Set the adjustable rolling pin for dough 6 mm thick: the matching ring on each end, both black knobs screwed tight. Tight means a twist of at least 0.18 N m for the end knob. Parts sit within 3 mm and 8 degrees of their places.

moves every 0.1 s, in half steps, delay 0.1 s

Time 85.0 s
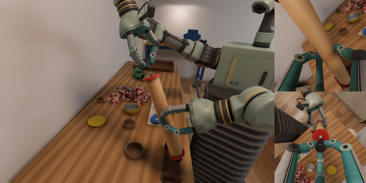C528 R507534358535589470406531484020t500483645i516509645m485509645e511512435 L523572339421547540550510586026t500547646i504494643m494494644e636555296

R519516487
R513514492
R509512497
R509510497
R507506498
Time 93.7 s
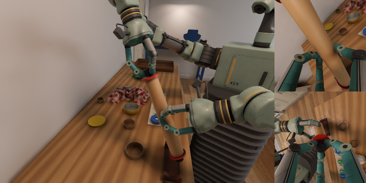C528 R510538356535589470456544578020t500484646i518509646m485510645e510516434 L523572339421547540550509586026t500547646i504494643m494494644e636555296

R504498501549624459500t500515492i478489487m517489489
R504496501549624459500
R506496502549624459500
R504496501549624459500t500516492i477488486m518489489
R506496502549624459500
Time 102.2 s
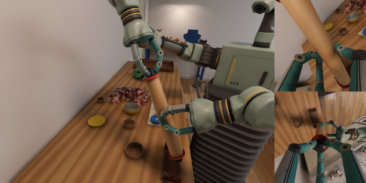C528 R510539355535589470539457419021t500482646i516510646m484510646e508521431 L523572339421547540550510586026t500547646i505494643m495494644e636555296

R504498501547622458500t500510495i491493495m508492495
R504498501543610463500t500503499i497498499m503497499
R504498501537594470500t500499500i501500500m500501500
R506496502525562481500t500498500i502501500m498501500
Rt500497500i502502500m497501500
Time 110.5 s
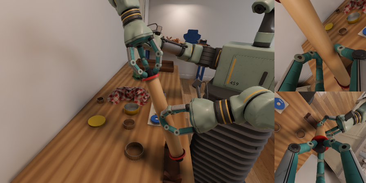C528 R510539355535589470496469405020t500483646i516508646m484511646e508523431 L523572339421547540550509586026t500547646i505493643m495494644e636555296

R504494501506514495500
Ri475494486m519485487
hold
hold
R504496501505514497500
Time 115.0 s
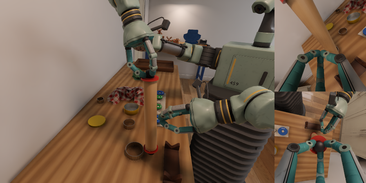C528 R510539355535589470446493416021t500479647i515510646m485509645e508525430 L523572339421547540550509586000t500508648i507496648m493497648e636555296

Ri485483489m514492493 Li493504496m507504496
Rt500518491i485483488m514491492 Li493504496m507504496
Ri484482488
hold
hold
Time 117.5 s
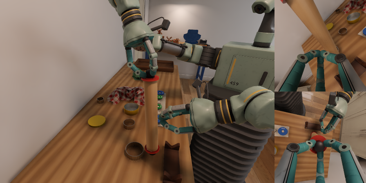C528 R510539355535589470446493416021t500479647i516508646m486508645e508525430 L523572339421547540550509586000t500508647i506497648m493497647e636555296

Rt501522489i482480485m511490493
Rt501522489
Rt501522489 Li495503497
Rt501522489
Lt500497498m505503497
L503500503503500505500t500508501i506497501m494497501
Rt501522489m510491494 L503506505506500513500t500527503i529484503m472484503
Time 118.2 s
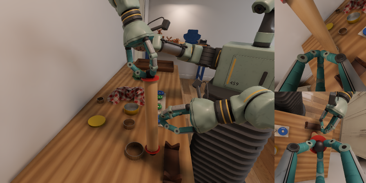C528 R510539355535589470446493416021t500479647i516508646m485508645e508525430 L523572339421547540550509586000t500508647i506497647m493497647e636555296

L503512505512502521500t500543501i544475500m458476501
L503514505519502527500t500541498i536479498m464479499
L503514505521502532500t500526496i524486496m476486496
L502516507523502534500
L502514507519500531500
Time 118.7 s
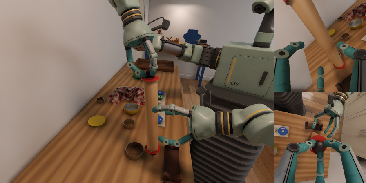C528 R510539355535589470446493416021t500479647i516508646m485508645e508525430 L522574340416530545549508587099t500558647i550472647m451473647e639567296

Rt501522489m509491495 L503512505517500524500t500502501i502498500m497498500
L503506505510500516500t500503500i503498500m497498500
L503502503506500508500t500502500i502498500m498498500
Li501499500
Lm500499500
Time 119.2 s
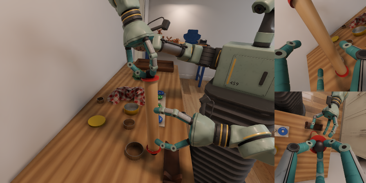C528 R510539355535589470446493416021t500479647i515508646m485508646e508525430 L522576340413514547548507587109t500562646i554469647m446469647e641581300

hold
Rt501522489m508491495
hold
hold
hold
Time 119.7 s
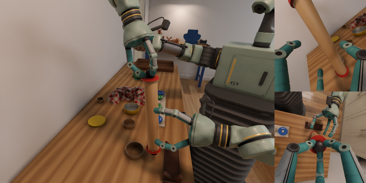C528 R510539355535589470446493416021t500479647i515508646m485508646e508525430 L522576340413513547548507587109t500562646i555469647m446469647e642581300

L488500511t500496500i497501500m503502500
L475502519i495502500m505503500
L465504525499500497500t500487500i483509500m517510500
L463504524t500499500i496502500m504502500
L468504521t500489500i486508499m514508499
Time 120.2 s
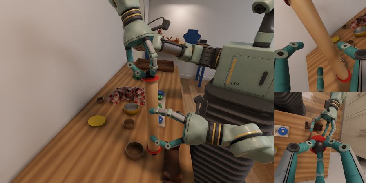C528 R510539355535589470446493416021t500479647i515508646m485508646e508525430 L518577342413514547548507587096t500556646i548472647m452473647e638581302

L475504519501500498500t500503500i497502500m503502500
Rt501522488i483481486m507491495 L486500512t500495500i491506500m510506500
Lt500506500i490506500m510506500
Li490506500m510506500
Rt501523488i482480485m508490495 Li489506500m511506500
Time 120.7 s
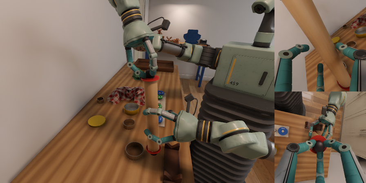C528 R510539355535589470446493416021t500479647i515508646m484508646e508525430 L513578345413515547549506587071t500554647i533481647m467481647e633581305

Rt501524487i481479484m509490494 Li489506500m510506500
Li489506500m511506500
Li489507500m511506500
Li489507500m511506500
Lt500495500i496502498m503502498
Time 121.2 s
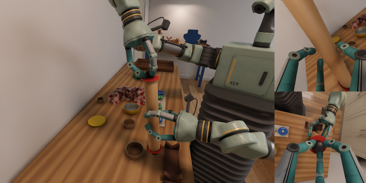C528 R510539355535589470446493416021t500479647i515509646m484508646e508525430 L513578345413515547549506587049t500557647i518490647m483490647e632581305

Lt500484499i487507493m512507493
Lt500493500i496502500m504502500
Rt501524487 Lt500501500i499501502m500500502
Rt501524487 Li506498502m499501502
Rt501525487 Lt500488499i492506494m508506495
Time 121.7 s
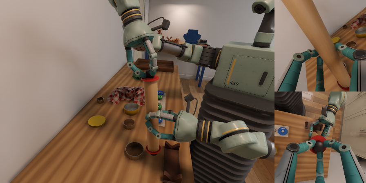C528 R510539355535589470446493416021t500479647i515508646m484508645e508525430 L513578345413515547549506587035t500552647i510493646m489493646e632581305

Rt501525487 Lt500476496i479512485m520512486
Rt501525487 Lt500468492i472517477m527516477
Rt501524487m509490495 Lt500469492i478516481m522516480
Rt501524487 Lt500469491m522517480
Rt501524487m508490495 Li479517482
Rt501524487
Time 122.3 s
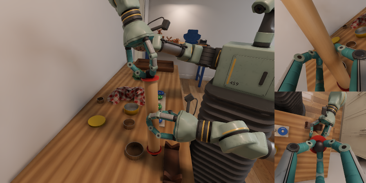C528 R510539355535589470446493416021t500479647i515508646m484508646e508525430 L513578346413515547549506587026t500548646i505494643m495494643e633581305

Rt501524487
Rt501524487
Rt501524487
Rt501524487 Lm521518481
Rt501524487
Rt501524487
Rt501524487
Rt501524487 Li480518482m521519481
Rt501524487
Rt501524487
Rt501524487
Rt501524487
Rt501524487
Rt501524487m507490495 Li481518483m520519481
Rt501524487
Rt501524487
Rt501524487
Rt501524487
Rt501513495i489490494m504495498
Rt500501500i499500500m501500500 Li482518484m519519482
Rt500499500i501500500m499501500
Rt500498500i502500500m497501500 L504496501
R503494503499494502500t500497499i503501499m496501499 L506494500499498497500
R503492505494486506500t500493499i508504499m492504500 L511492497495498494500
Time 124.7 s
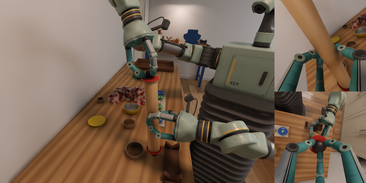C528 R510539355535589470446493416026t500476648i517510647m483509646e508525430 L513578345413515547549506587026t500548646i505495643m494495644e633581305

R502490507491474510500t500493499i509505500m493505500 L519486492491498489500i484518485m519519482
R501490509486466512500t500496500 L530482484485500481500
R501490509479448519500m497503501 L538478481483500474500
R503494505471422526500 L541474477480498471500t500469492i477515479m524515479
R503496503462404532500 L538474479481498473500
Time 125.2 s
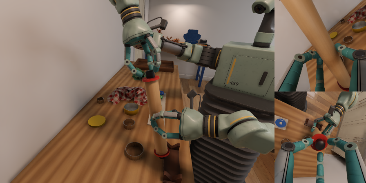C528 R509538357535589470463483409044t500469647i526515646m475514646e508523431 L516577343415526545549508587026t500548646i505495643m494495644e634572300

R504496501462400534500 L533476483484498476500
R504496501468420528500 L523482488490498484500
R504496501480450517500 L514488494
R504498501491478508500
hold
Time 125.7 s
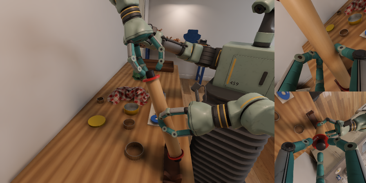C528 R509537357535589470524461411045t500469647i526515646m474515647e508521432 L522574340419543541549509587026t500548646i504494643m494495644e636559296

hold
hold
hold
hold
L503494503
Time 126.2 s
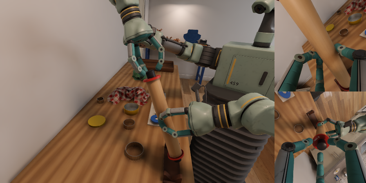C528 R509538357535589470527460412045t500469647i526515646m474515647e508521432 L522574339419543540549509587026t500548646i504494643m494495644e636559296

hold
hold
L503496503
hold
hold
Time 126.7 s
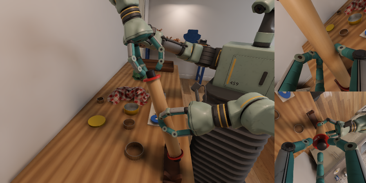C528 R509538357535589470527460412045t500469647i526515646m474515647e508521432 L522574340419543540549509587026t500548646i504494643m494495644e636558296

R507500498t500503499i498499499m503498499
R508504494501500503500t500507498i492495498m509495497
R511506491503500503500t500503499i497498499m503498499
R511506491t500507498i492495497m508495497
R511504493503498503500t500504501i497499501m503498501
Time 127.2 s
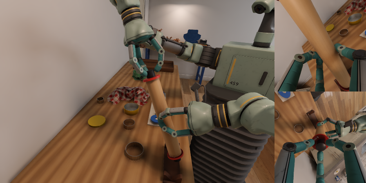C528 R510539356534589471527461412034t500474645i521512645m479512645e508521432 L521574340419543540549509587026t500548646i504494643m494495644e636559296

Rt500503501i499499501m501500501
Rt500507497i491495496m510495496
R504498501500500500500t500519491i476486486m524486486
Rt500524487i471483480m529483480
Rt500522488i473484482
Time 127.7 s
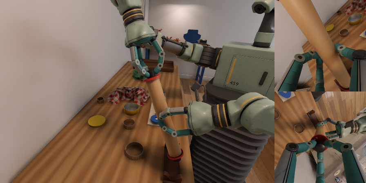C528 R511539355533590472528462412021t500480645i515509644m485509644e508521430 L521574340419543540549509587026t500548646i504494643m494494644e636558296

Rt500522488m526485482 Li477516480
Ri475484483
hold
Ri475484482
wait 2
R504496501506516495500
R504496501511532491500
R506496502517546486500
R506494502517548486500
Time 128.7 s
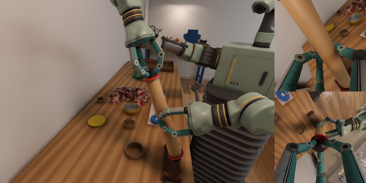C528 R510540355534590472521464409020t500481645i516508644m486509644e508522430 L521574340419543540549509587026t500548646i504494643m494494644e636558296

R506494502514536490500m523483482
Ri471487481m521482483
Ri470488481m519481484
hold
Ri469489481m519480484
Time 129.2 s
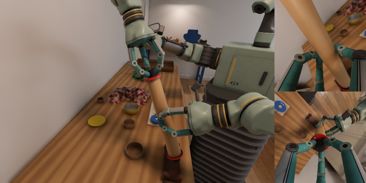C528 R511539355533590472498471404020t500480645i518506644m489511644e508522430 L522574340420543541549509587026t500547646i505494643m495494644e636559296

hold
R504496501503508497500i469490480m518479483
R504496501509524492500
R504496501509530490500 Li477517479
Ri469490480m518478483
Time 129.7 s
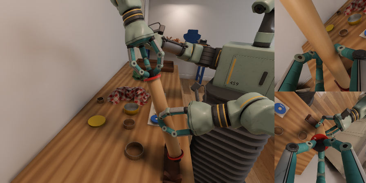C528 R511539355534590472492474404020t500480645i518506644m489510644e508522430 L522574340420543541549509587026t500547646i505494644m495494644e636559296

R503496503505512497500
hold
Rt501523488i468491480m517477483
hold
R504496501500502500500t501517491i477490486m516484487
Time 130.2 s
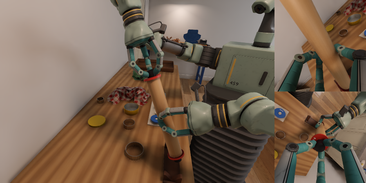C528 R511539355534590472485476404020t500480645i518506644m489510644e508522430 L522574340420543541549509587026t500547646i505494644m495494644e636559296

Rt500506498i491498497m505493497
Rt500499500i500501500m499500500
Rt500498500i501502500m498501500
Rt500497500i501502500m497501500
Rt500497500i503502500m497501500
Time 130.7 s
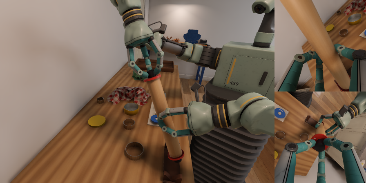C528 R510539355534590472484476404025t500477646i520507645m487512645e508522430 L522574340420543541549509587026t500547646i505494643m495494644e636559296

R504492501t500496500i503503500m492502500 L504494501500500500500
R498478506t500491500i508507501m486504501
R489458513499500502500t500492501i507507502m488504502 L504494501
R483442520498496512500i505506501m492503502
R477436526497492522500m496501501 L506494502503498497500
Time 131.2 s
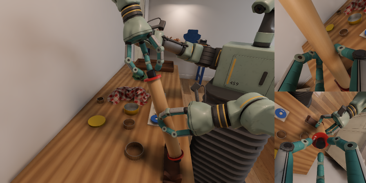C528 R510537356533590472484476404045t500469646i527513646m475516646e509520430 L521574340420543541549509587026t500547646i504494643m494494644e636558296

R476440528497488535500t500499500i501502500 L506494502521488488500
R476448528497486541500 L506494502543476478500
R476458528498484546500 L504496501570462466500
R474466528498484546500 L504496501589452457500
R474472528500484546500 L504496501600446450500
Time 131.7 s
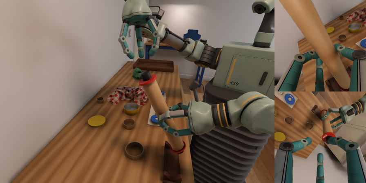C528 R503525362513595472499472404051t500467646i529516646m471517647e512509434 L522574340420544540536481591026t500547646i504494643m494494644e636559296

R474476528502484547500 L504496501602444449500
R474478529504484547500 L504496501605442447500
R474480529506484546500 L504496501605442447500
R471480531507484544500 L504494501605442447500
R469480532508486542500 L504496501602444449500
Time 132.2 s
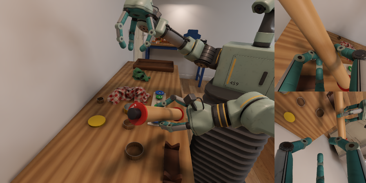C528 R496521368484595474519477405051t500467646i529517646m471517647e514504441 L522574340420544540485419557026t500546646i504494643m494494644e635564298

R471482531507488536500 L504496501594450454500
R475484526507490530500 L506496502580456460500
R484488518 L518502502550470470500
R495492509 L532510504518482476500
L547520504495492475500
